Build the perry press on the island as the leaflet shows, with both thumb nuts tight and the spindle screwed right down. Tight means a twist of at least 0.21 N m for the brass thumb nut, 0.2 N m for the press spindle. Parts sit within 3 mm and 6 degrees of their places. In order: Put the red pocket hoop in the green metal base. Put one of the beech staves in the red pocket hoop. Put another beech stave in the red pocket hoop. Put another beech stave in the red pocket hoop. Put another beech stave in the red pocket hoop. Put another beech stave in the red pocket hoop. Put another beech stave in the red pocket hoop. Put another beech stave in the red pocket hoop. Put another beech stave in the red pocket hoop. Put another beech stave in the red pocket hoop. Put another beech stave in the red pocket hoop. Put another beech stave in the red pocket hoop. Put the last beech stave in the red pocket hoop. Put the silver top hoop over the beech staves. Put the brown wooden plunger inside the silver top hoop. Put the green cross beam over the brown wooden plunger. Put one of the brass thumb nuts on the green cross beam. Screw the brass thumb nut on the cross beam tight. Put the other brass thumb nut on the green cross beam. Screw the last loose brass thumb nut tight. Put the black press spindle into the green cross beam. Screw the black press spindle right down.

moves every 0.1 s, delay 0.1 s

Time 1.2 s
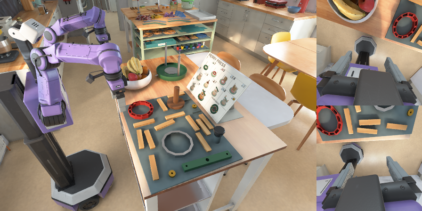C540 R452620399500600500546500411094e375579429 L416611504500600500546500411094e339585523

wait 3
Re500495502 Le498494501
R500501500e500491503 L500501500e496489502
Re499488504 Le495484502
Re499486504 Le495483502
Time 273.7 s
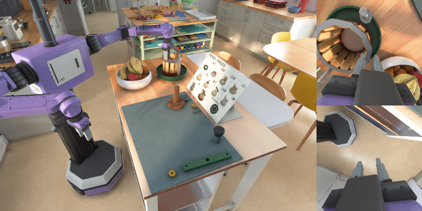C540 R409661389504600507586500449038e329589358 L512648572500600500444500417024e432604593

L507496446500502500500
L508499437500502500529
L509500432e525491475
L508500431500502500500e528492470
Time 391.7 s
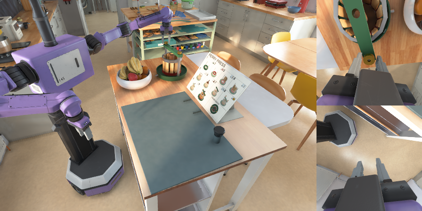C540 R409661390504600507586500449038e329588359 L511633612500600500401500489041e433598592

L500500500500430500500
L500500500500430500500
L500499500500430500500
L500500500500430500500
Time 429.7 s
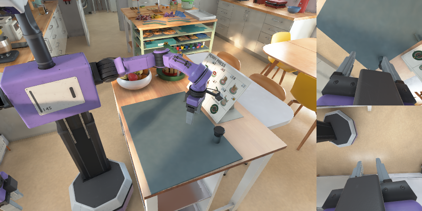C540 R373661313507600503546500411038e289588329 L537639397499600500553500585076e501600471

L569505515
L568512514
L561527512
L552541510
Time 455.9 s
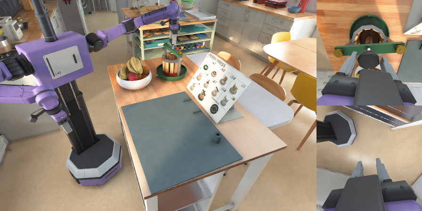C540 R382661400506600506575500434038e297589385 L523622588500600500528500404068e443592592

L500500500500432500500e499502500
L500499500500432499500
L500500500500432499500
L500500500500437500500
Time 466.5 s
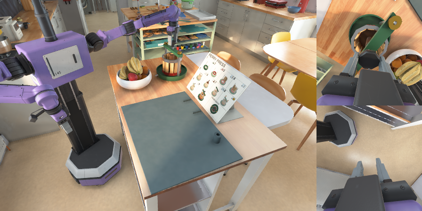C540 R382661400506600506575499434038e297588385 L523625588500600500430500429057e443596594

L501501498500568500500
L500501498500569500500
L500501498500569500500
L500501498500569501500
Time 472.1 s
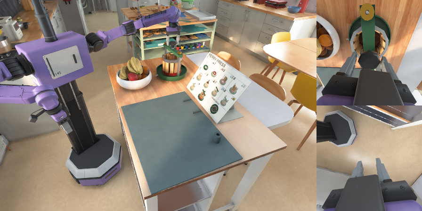C540 R382661400506600506575500434038e297589385 L523627588500600500598500521065e443596594

L500500500500500500460
L500500500500500500490
L500500500500509500490
L500500500500525499490
L500500500500543499500
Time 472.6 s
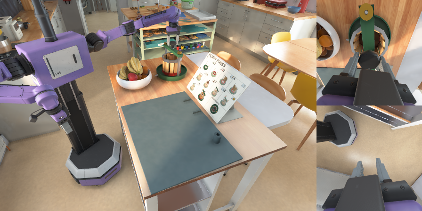C540 R382661400506600506575500434038e297589385 L523627588500600500599500517057e443596594

L500501500500556500500
L500501500500563500500
L500501500500567500500
L500501500500568500500
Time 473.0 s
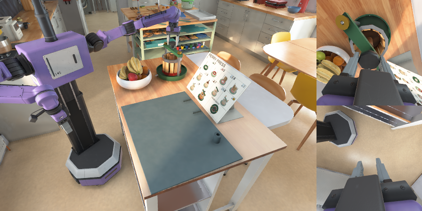C540 R382661400506600506575500434038e297589385 L523627588500600500589500455057e443596594

L500501500500568500500
L500501500500568500500
L500501500499568500500
L500501500499569500500
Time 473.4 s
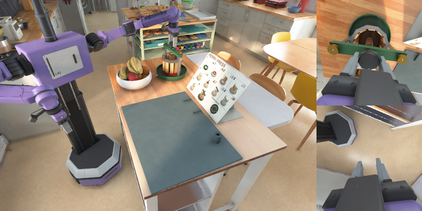C540 R382661400506600506575500434038e297589385 L523628588500600500531500405057e443597594

L500501500499568500500
L500501500499568500500
L500501500499568500500
L500501500500569500500
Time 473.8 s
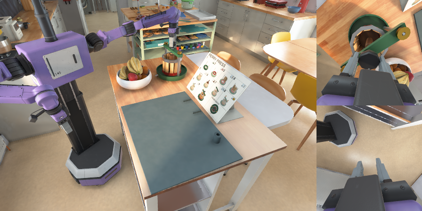C540 R382661400506600506575500434038e297589385 L523628588500600500454500411057e443597594

L499501500500569500500
L499501500500568501500
L499501500500568501500
L499501500500568501500
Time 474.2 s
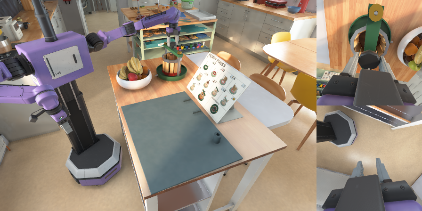C540 R382661400506600506575500434038e297589385 L523628588500600500404500471057e443598595

L500501500500568501500
L500501500500568501500
L500501500500569501500
L500501500500569501500
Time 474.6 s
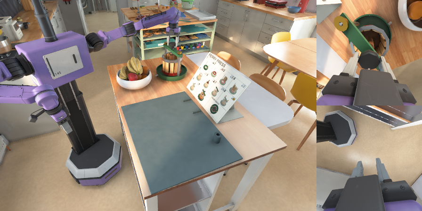C540 R381661400506600506575500434038e297589385 L523629588500600500412500548057e443598594

L499501500500569500500
L500501500500568500500
L500501500501568500500
L500501500501568500500
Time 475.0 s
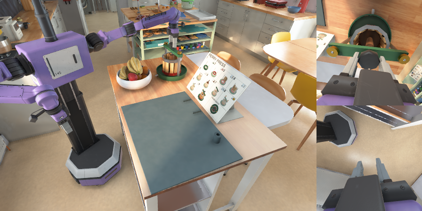C540 R382661400506600506575500434038e297589385 L523629588500600500473500596057e443598594

L500501500500568500500
L500501500500565500500
L500501500500560500500
L500501500500546500500
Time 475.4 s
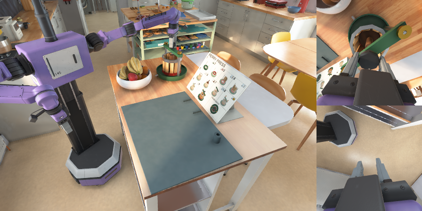C540 R382661400506600506575500434038e297589385 L523629588500600500548500588057e443599594

L500500500500528500500
hold
hold
hold
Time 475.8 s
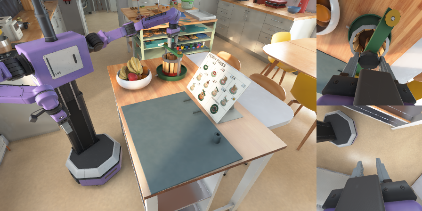C540 R382661400506600506575500434038e297589385 L523629588500600500574500567057e443599594

hold
L500500500500484500514
L500500500500467500511
L500500500501450500500
L500499500501441500500
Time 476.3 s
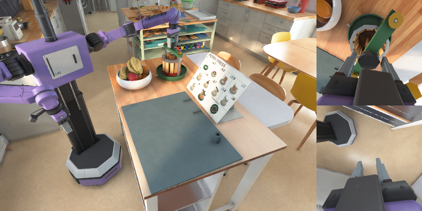C540 R382661400506600506575500434038e297589385 L523630588500600500563500577068e443599594

L500499499500436500500
L499500499500435500500
L499500500500434500500
L500500500500434500500
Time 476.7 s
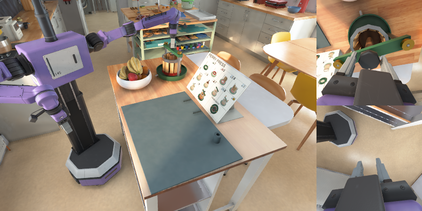C540 R382661400506600506575500434038e297589385 L523629588500600500498500600068e443598594

L500499500500434500500
L500499500500434500500
L500499500501434500500
L500500500501434500500
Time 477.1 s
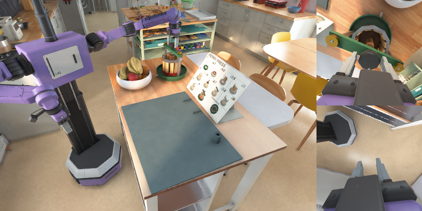C540 R382661400506600506575500434038e297589385 L523629588500600499429500571068e443598594

L500500500501434500500
L499500500500435500500
L500500500500440500500
L500500500500448500500
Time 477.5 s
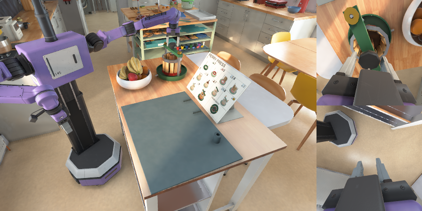C540 R382661400506600506575500434038e297589385 L523629588500600500400500492068e443597595

L500500500500465500500
L499500500500481500500
hold
hold
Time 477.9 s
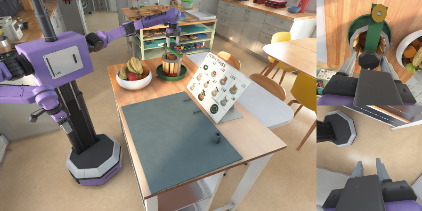C540 R382661400506600506575500434038e297589385 L523629588500600500411500455068e443597595

L500499500
L500499500500501500460
L500499499500501500460
L500500500500500500460
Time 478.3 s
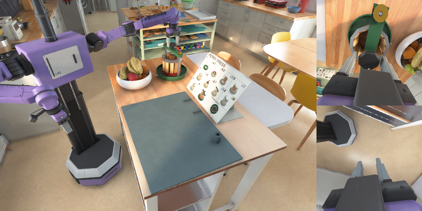C540 R382661400506600506575500434038e297589385 L523629588500600500411500454068e443597595

L500500500500500500490
L500500500500502500490
L500500500500514500490
L500501500500527500500
L500501500500541500500
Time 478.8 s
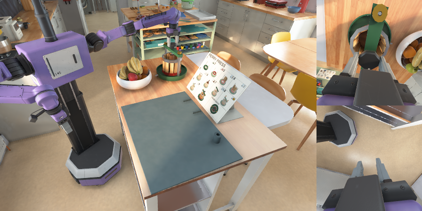C540 R382661400506600506575500434038e297589385 L523629588500600500409500458057e443597595

L500501500500549500500
L500501499500554500500
L500501499500554500500
L500501500500551500500
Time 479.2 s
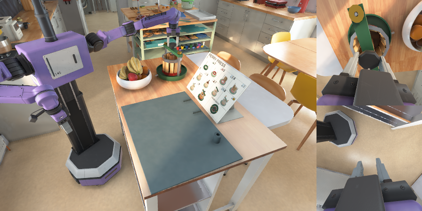C540 R382661400506600506575500434038e297589385 L523629588500600500400500508057e443597595

L500501500500546500500
L500501500500536500500
L500500500500528500500
L500500500500524500500
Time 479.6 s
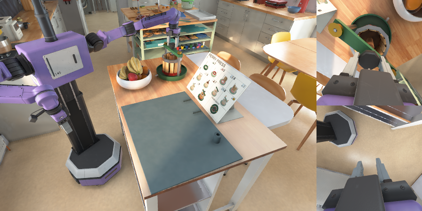C540 R382661400506600506575500434038e297589385 L523630588500600500419500558057e443598595

L500500499500524500500
L500500499500525500500
L500500499500526500500
L500500500500527500500
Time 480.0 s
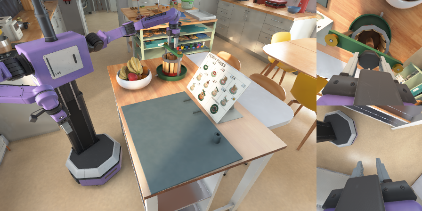C540 R382661400506600506575500434038e297589385 L523630588500600500437500577057e443598595

L500500500500527501500
L500500500500526501500
L500500500500525501500
L500500500500525500500
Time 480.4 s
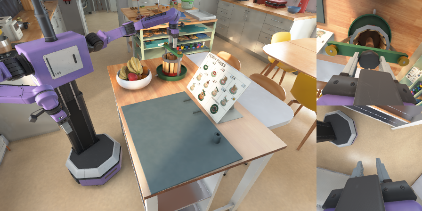C540 R381661400506600506575500434038e297589385 L523630588500600500461500592057e443598595

L500500499500523499500
L500500499500516499500
hold
hold
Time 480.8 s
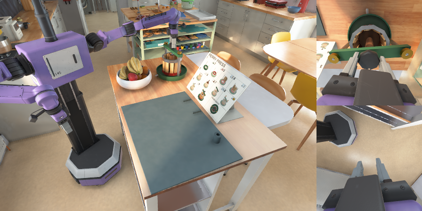C540 R382661400506600506575500434038e297589385 L523630588500600500484500599057e443598595

hold
hold
L500500499500501500514
L500500499500501500512
hold
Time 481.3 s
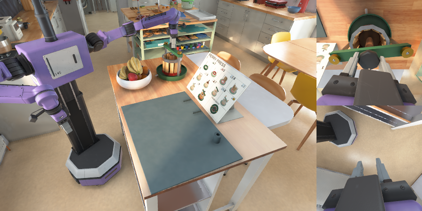C540 R382661400506600506575500434038e297589385 L523630588500600500487500599061e443598595

hold
L500499501
L500497501
L500490500
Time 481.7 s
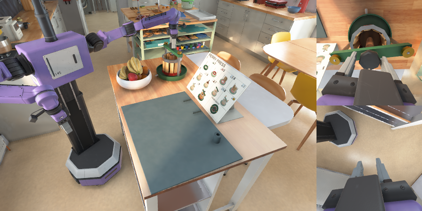C540 R382661400506600506575500434038e297589385 L523630588500600500487500599069e443598595

L499480498
L495477492
L488482482500499500500
L479490469
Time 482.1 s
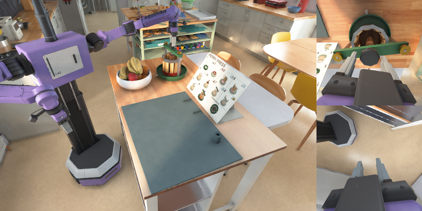C540 R382661400506600506575500434038e297589385 L523625587500600500487500599069e443596594

L470496456500498501500
L465499447500498501500
L462500443500497501500
L461500441
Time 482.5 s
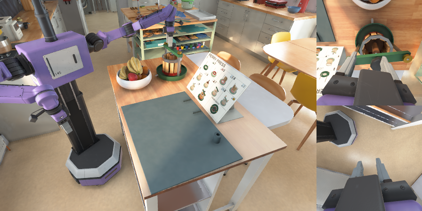C540 R382661400506600506575500434038e297589385 L514622575500600500486500599069e441601597

L460500441499497501500
L460501440
L460501441499497501500
L460501441
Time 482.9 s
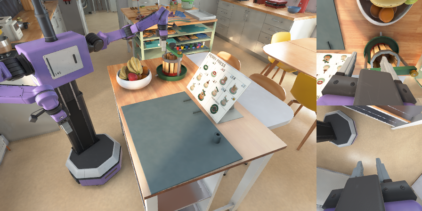C540 R382661400506600506575500434038e297588385 L501622555501600500483500598069e440605598

L460500440500497501500
L460500440e507480491
L460500440499497501500e509479487
L460504440
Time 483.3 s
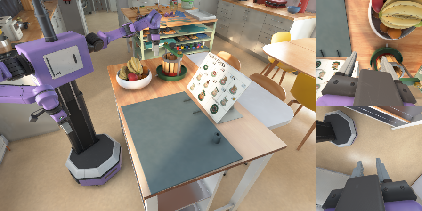C540 R382661400506600506575500434038e297588385 L488622535501600501480499598069e441600596

L460508440499497501500
L462518442
L464529446499498500500
L467541450499498500500
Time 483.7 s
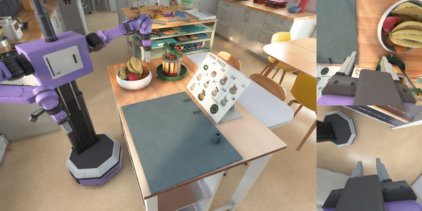C540 R382661400506600506575500434038e297588385 L475624516500600501477499597069e445592590

L469548454
L470551455499498501500
L470553456
L470553456498498500500
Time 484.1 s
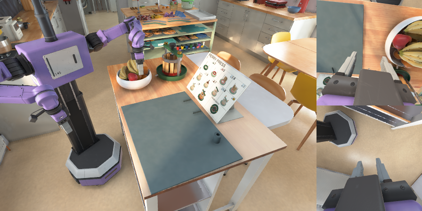C540 R382661400506600506575500434038e297588385 L465639500500600502475499597069e449587581

L470553456498498500500
L474546461
L480536470
L488522481
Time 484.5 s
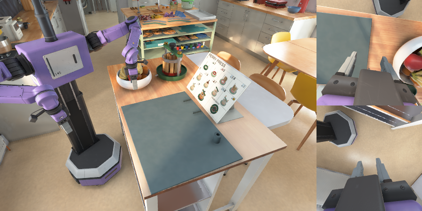C540 R382661400506600506575500434038e297588385 L455656486500600501473499596069e454584567

L494511491
hold
L499501499
hold
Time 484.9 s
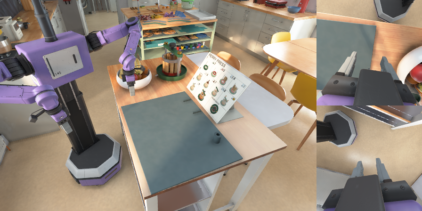C540 R382661400506600506575500434038e297588385 L452662481500600500472500596069e456584562

hold
hold
hold
hold
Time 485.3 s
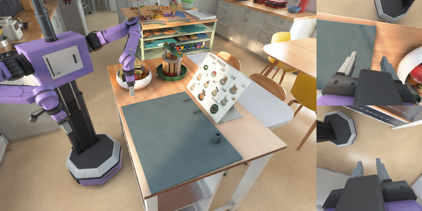C540 R382661400506600506575500434038e297589385 L452662481500600500472500596069e456584562

hold
hold
hold
hold
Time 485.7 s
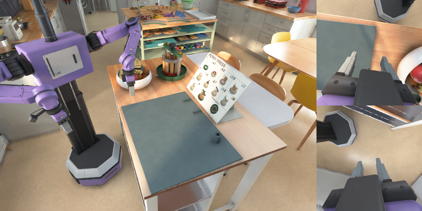C540 R382661400506600506575500434038e297589385 L452662481500600500472500596069e456584562

hold
hold
hold
hold
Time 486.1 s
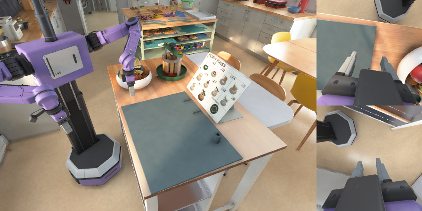C540 R382661400506600506575500434038e297589385 L452662481500600500472500596069e456584562

done
